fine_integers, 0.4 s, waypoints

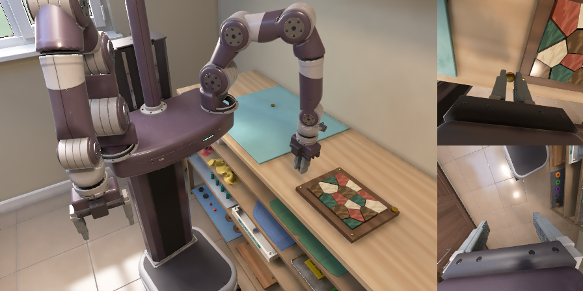R 248 -302 1067, 0 0 -100, 26 96 0, 94. L 321 344 935, -1 1 -100, 99 -16 -1, 19. Base. Camera 777 -367 1645, -63 48 -60, 62 78 -2
24782,-30150,106707,-4179,-31135,-46,9400,32107,34420,93479,-23819,-20246,-4,1927,0,0,0

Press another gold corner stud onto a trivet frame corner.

24830,-30179,106684,-4179,-31128,-65,9400,35755,31275,91033,-26334,-17038,18,1331,-20,8,1
